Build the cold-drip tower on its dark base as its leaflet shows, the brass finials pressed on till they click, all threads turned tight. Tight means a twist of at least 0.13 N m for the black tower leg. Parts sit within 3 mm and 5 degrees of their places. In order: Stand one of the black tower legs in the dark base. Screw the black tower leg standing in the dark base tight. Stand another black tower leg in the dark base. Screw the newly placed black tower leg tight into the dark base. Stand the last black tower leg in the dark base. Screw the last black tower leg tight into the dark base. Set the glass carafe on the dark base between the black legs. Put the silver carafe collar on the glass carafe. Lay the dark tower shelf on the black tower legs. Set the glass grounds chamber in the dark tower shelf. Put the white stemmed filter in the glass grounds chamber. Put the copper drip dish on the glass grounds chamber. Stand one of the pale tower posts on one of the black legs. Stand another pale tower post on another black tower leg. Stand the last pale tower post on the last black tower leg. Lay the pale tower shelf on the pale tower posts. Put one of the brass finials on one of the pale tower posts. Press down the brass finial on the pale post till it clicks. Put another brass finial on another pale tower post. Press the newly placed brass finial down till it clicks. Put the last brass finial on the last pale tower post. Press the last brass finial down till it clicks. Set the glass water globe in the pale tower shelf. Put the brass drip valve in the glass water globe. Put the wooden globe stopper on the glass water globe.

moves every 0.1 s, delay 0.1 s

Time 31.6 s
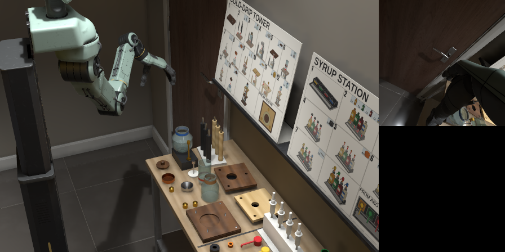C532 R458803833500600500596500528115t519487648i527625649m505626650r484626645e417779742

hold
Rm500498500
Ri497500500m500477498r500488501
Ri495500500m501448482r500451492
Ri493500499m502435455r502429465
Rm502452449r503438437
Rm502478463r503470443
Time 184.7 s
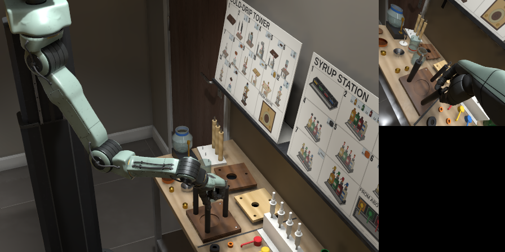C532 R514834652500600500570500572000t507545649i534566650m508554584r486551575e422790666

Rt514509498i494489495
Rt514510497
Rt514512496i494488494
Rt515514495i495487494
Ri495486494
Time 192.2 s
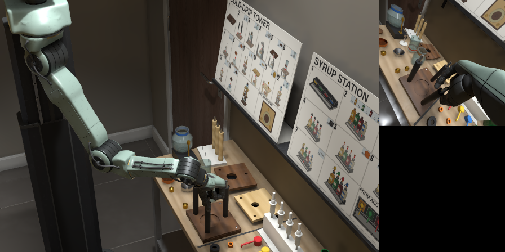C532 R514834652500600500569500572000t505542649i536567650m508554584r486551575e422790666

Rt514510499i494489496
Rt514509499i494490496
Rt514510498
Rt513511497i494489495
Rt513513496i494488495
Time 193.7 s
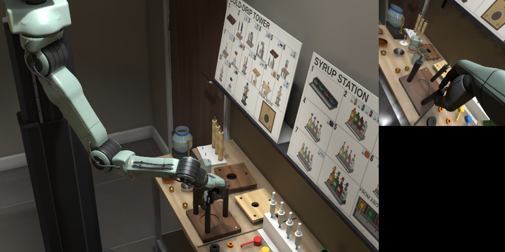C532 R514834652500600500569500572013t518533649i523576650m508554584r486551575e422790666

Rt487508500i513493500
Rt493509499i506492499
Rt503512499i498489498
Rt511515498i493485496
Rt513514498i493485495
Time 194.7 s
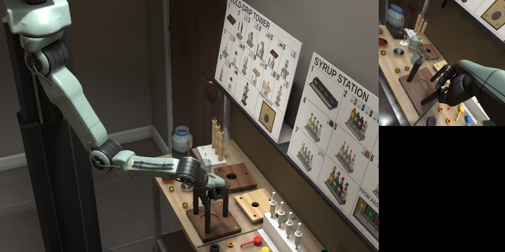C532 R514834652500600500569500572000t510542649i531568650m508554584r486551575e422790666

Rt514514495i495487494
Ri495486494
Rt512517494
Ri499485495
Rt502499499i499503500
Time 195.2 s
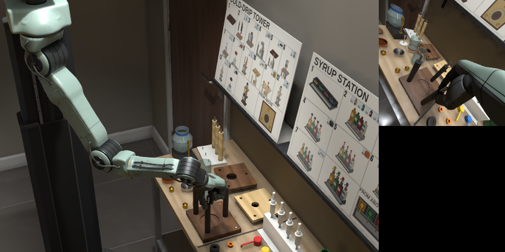C532 R514834652500600500569500572007t519537649i521572650m508554584r486551575e422790666

Rt500496499i500505500
Rt498496500i502505500
Rt494499500i507502500
Rt488503500i512498500
Rt485508500i513493500
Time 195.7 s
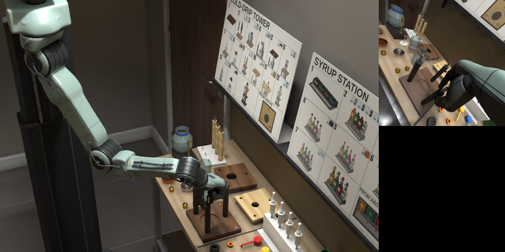C532 R514834652500600500569500572013t516533649i526576650m508554584r486551575e422790666

Rt490509500i509492500
Rt499511500i501490499
Rt509514499i495487497
Rt513515498i493484495
Rt514509499i494489496
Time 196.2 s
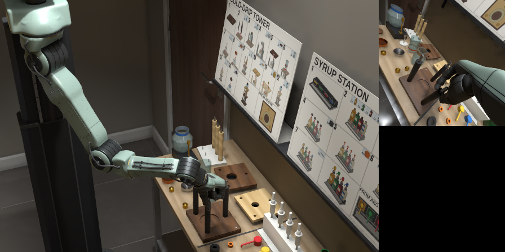C532 R514834652500600500570500572000t506544649i535566650m508554584r486551575e422790666

Rt514509498
Ri494489495
Rt514511497i494489495
Rt515513496i494488494
Rt515514495i494488494
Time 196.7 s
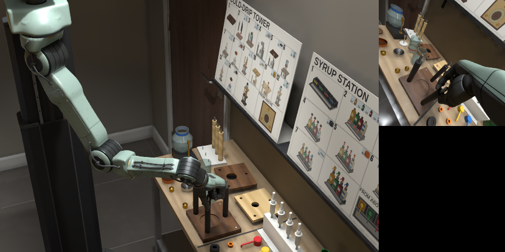C532 R514834652500600500569500572002t510540649i530569651m508554584r486551575e422790666

Ri495486494
Rt512517494
Ri498485495
Rt503500499i498502500
Rt502497500i499505500
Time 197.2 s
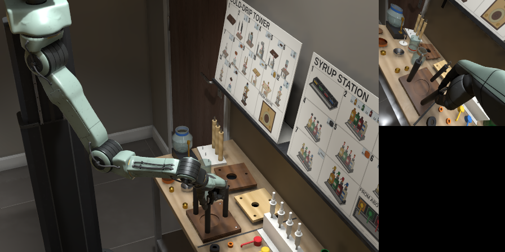C532 R514834652500600500569500572007t519537649i521572650m508554584r486551575e422790666

Rt501497500i501505500
Rt496498500i504503500
Rt490501500i510499500
Rt485506500i513495500
Rt487508500i512493500
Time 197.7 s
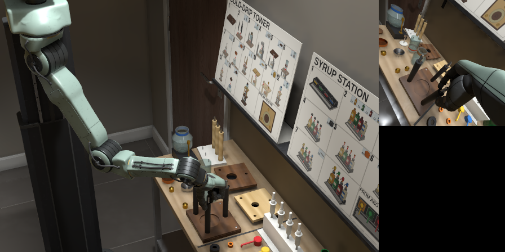C532 R514834652500600500569500572012t513534649i528576650m508554584r486551575e422790666

Rt496510499i505491499
Rt506512499i497488498
Rt512515498i492484495
Rt514510499i493489496
Rt514509499
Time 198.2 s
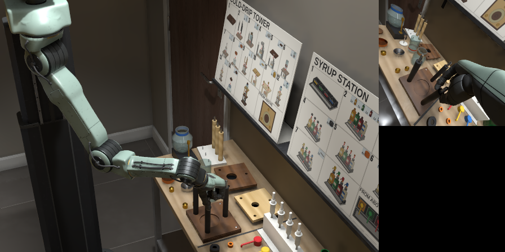C532 R514834652500600500569500572000t506544649i534566650m508554584r486551575e422790666

Rt514510498
Rt513511497i495489495
Rt514513496
Rt514514495i494487494
Rt514515495
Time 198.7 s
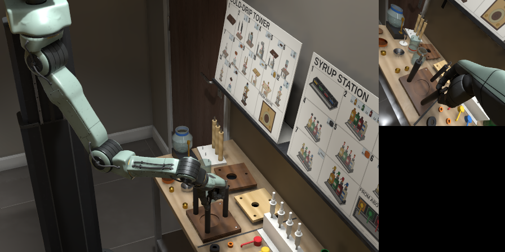C532 R514834652500600500569500572003t511540649i529569651m508554584r486551575e422790666

Rt513516495i495486494
Rt512517495
Rt506517495
Rt504511497i501491497
Rt501500499i500501500
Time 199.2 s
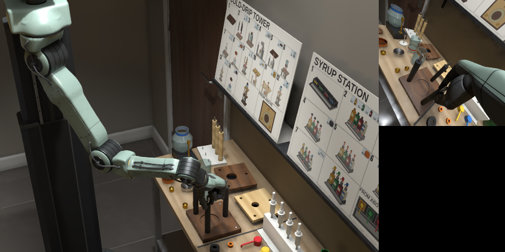C532 R514834652500600500569500572007t519537649i521572650m508554584r486551575e422790666

Rt501496499i500505500
hold
hold
hold
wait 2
Rt500501500i499501500m500500503r500499503
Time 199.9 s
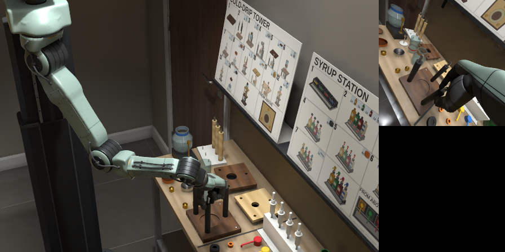C532 R514834652500600500569500572013t519533648i521577650m508554584r486551575e422790666

Ri499502500r500498505
Ri499499500m500499505
Rt500503500i500495500
Rt500504500
Rt500504500i501494500
R500500500t500499500
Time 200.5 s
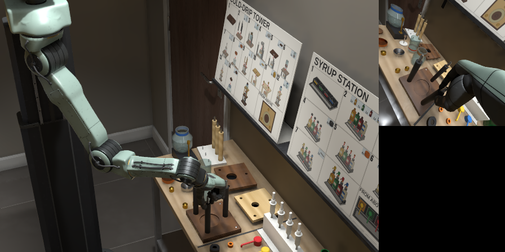C532 R514834652500600500570500572009t520535649i521574650m508553589r486549580e422790666

Rt500504499i501495498r500500499
Rt501510497i502490496m500500497r500500496
Rt501516496i502485495m500500496
Rr500500496
Ri502486496m500500496r500500497
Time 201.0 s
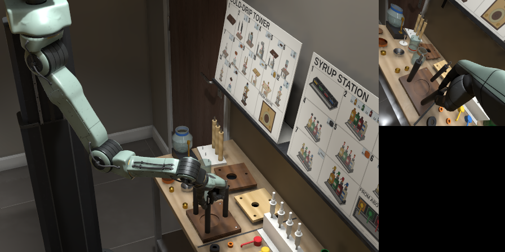C532 R514834652499600500570500572007t520536648i521572650m508553586r486549576e422790666

Rm500500496r500500497
Rt502514496r500501497
Rm500500496r500501497
hold
Rm500500496r500501497
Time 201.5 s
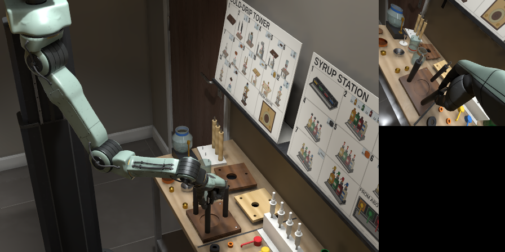C532 R514834652500600500570500572007t520537648i521572650m508553581r486550572e422790666

hold
Rm500501497r500501497
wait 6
Rt502512497i502488496m500500501r500500501
Rt500499500i500502500m500500502r500499502
Rt499495500i501505500m500500503r500499503
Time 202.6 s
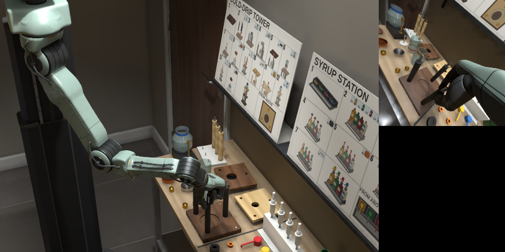C532 R514834652500600500570500572007t520536648i521572650m508554577r486551568e422790666

Rt494496500i505503500m500500503r500499503
Rt489501500i511499500m500500503r500500503
Rt485506500i513494500m500500503
Rt488508500i512493500r500500502
Rt497510500i504491499m500500502
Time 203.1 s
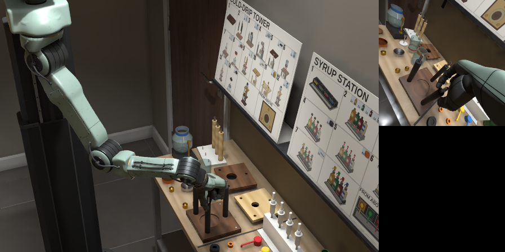C532 R514834652500600500569500572008t507536649i534572650m508554581r486550572e422790666

Rt506512499i496488497
Rt512515498i491484495r500500501
Rt514509499i493489496m500500501
Rr500500501
Rt514509498
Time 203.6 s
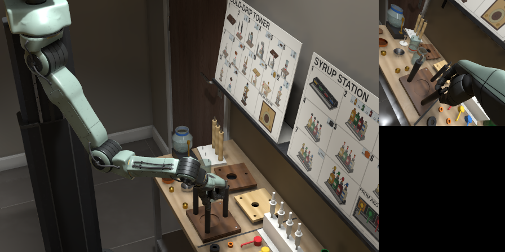C532 R514834652500600500569500572000t507542649i533566650m508554583r486550574e422790666

Rt513511497i494489495m500500501
Rt514512496i494488494
Rt514513495i493488494r500500501
Rt514515495
Ri496485494
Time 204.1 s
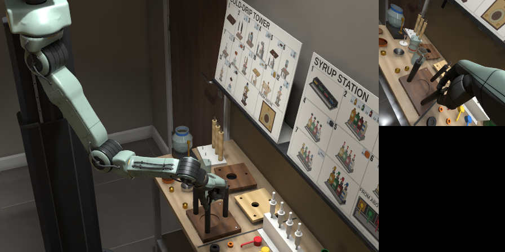C532 R514834652500600500569500572005t513538649i526570650m508554584r486550575e422790666

Rt511517495
Rt504500499i497501500
Rt503497499i499504500
Rt502496499i499505500
Rt498497500i502503500
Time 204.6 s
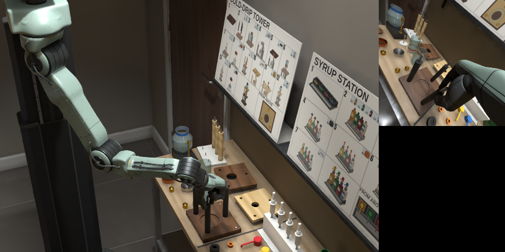C532 R514834652500600500569500572010t520534648i521574650m508554584r486550575e422790666

Rt491500500i508500500
Rt485505500i514496500
Rt484508500i514492500
Rt491509500i508492499
Rt502511499i499489498
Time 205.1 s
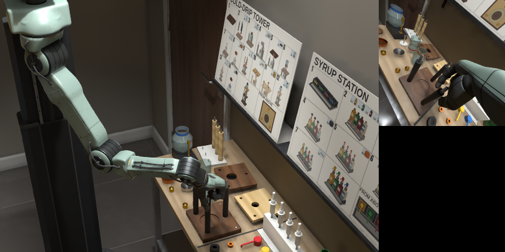C532 R514834652500600500569500572006t505538649i536571651m508554584r486550575e422790666

Rt511514499i493486496
Rt513514498i492485495
Rt513508499i494489496
Rt514508499
Rt515509498i495489495
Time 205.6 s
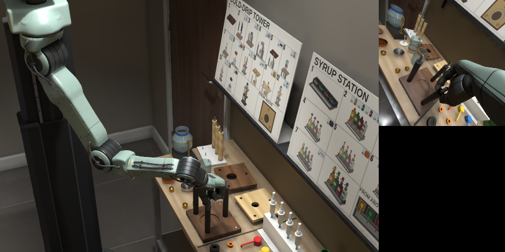C532 R514834653500600500569500572000t507543649i533566650m508554584r486550575e422790666

Rt514510497i494489495
Rt514512496i494488494
Rt513513495i494487494
Rt512515495i495486494
Rt512516494
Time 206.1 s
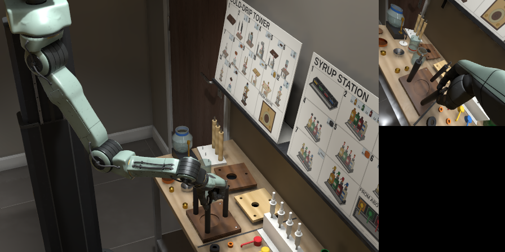C532 R514834652500600500569500572006t515537649i526570650m508554584r486550575e422790666

hold
Rt503498499i499502500
Rt501496500i499505500
Rt499496500i500505500
Rt494498500i506502500
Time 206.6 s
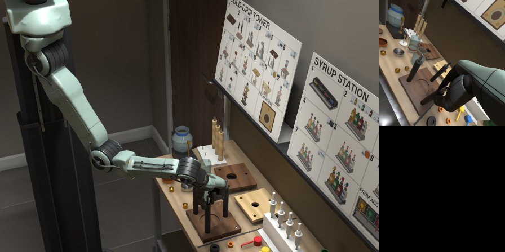C532 R514834652500600500569500572011t521534648i521574650m508554584r486550575e422790666

Rt487502500i512498500
Rt484507500i515493500
Rt488509500i511492500
Rt498511500i503490499
Rt508513499i495487497
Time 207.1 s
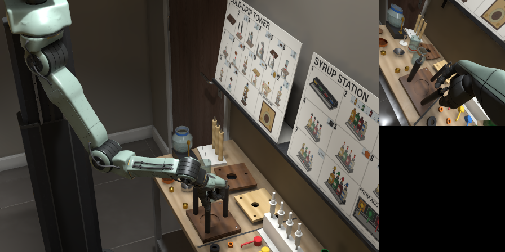C532 R514834652500600500569500572003t504539649i537569650m508554584r486550575e422790666

Rt512515498i491484495
Rt513509499i493489496
Rt513508499
Rt514509498i495489495
Rt514511497i494489495
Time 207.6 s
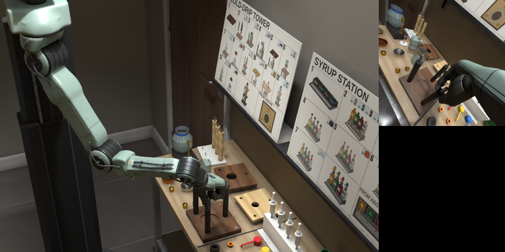C532 R514834653500600500569500572000t508542649i533566651m508554584r486550575e422790666

Rt513512496i494488494
Rt513513495i494487494
Rt513515495
Rt512516494i497485494
hold
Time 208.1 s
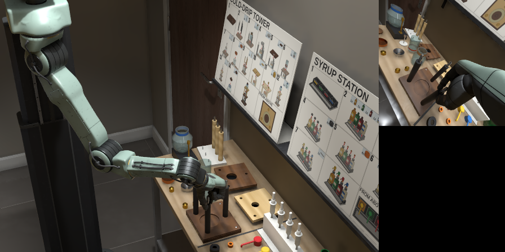C532 R514834652500600500569500572007t517537649i524571651m508554584r486550575e422790666

Rt503500499i497502499
Rt502497500i498504500
Rt501496500i499505500
Rt497497500i503503500
Rt489500500i509500500
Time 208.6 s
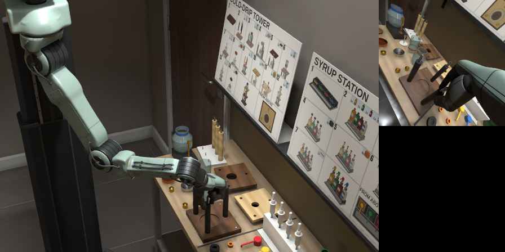C532 R514834652500600500569500572012t521533649i521575650m508554584r486550575e422790666

Rt484505500i514495500
Rt485509500i514492500
Rt494510499i507491499
Rt504512499i498488498
Rt512514498i492485495
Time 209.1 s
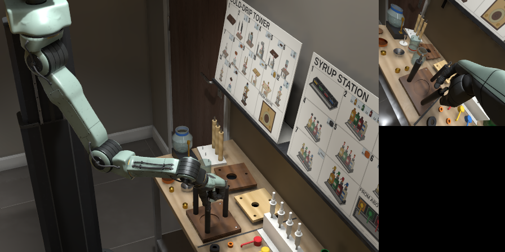C532 R514834652500600500569500572000t504541649i537568650m508554584r486550575e422790666

Rt514509499i493488496
hold
Rt514509499i495489496
Rt514510498i494489495
Rt514511496i493488494
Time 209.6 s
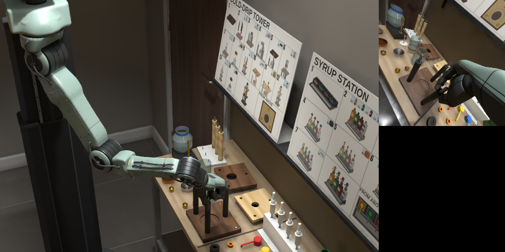C532 R514834652500600500569500572000t508542649i533567651m508554584r486550575e422790666

Rt515512496i493488494
Rt514513495i494487494
Ri496486494
Rt511517494
Rt504500499i498501500
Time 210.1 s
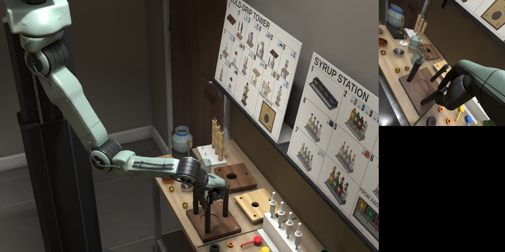C532 R514834652500600500569500572007t518537649i523571650m508554584r486550575e422790666

Rt502498499i498503500
Rt502496500i499505500
Rt499497500i501503500
Rt492499500i507501500
Rt486503500i513497500
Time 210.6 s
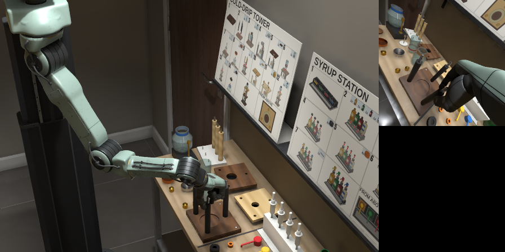C532 R514834652500600500569500572013t520533649i522576650m508554584r486550575e422790666

Rt484508500i514493500
Rt490509500i510492500
Rt500511499i501489498
Rt509514499i494486496
Rt512515498i491484495
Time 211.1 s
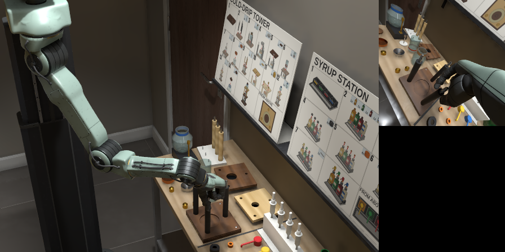C532 R514834652500600500569500572000t505543648i536566650m508554584r486550575e422790666

Rt513509499i493489496
Rt514508499i495490496
Rt514509498i495489495
Rt514511496i495489494
Rt514512496i494488494
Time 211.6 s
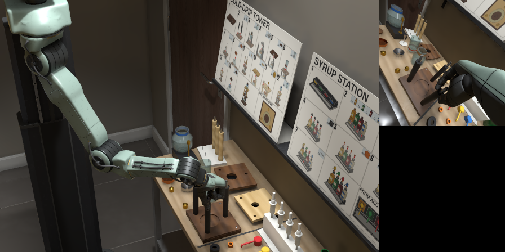C532 R514834652500600500569500572001t509540649i532567651m508554584r486550575e422790666

Rt514514495i494487494
Rt514515495i495486494
hold
Ri499484495
Rt503499499i498502500
